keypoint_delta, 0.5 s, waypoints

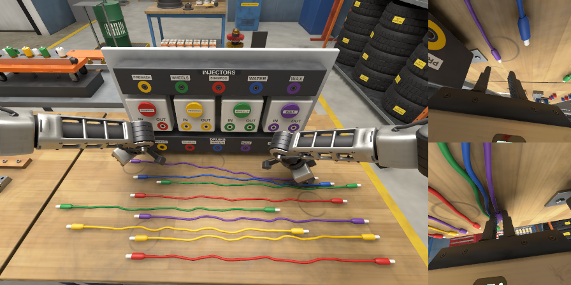R 311 533 355, 62 79 4, -6 0 100, 13. L -290 495 419, -51 79 35, -56 0 -83, 38. Base. Head 0 46. Camera 555, 0 72 70, 100 0 0

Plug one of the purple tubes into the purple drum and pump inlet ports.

R499499500499500513501500487 L500500500 B500500500
